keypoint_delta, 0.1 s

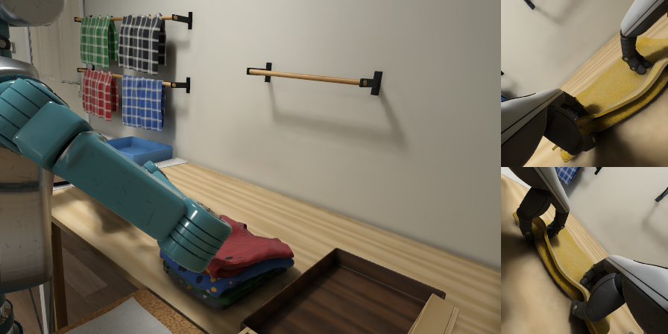R -175 443 875, 6 98 16, 35 -17 92, 33, tips 16 27 123, 21 75 125, 4 76 124. L -299 444 975, 10 98 14, -55 17 -82, 31, tips 16 -28 123, 21 -74 125, 4 -74 125. Base. Camera 462, 2 28 96, 100 -8 0

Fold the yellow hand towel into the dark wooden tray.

R500501499505497511495502487t500507498i500492499m500495499 L500501499505498508494502492t500496499i499506499m500505499 B500500500
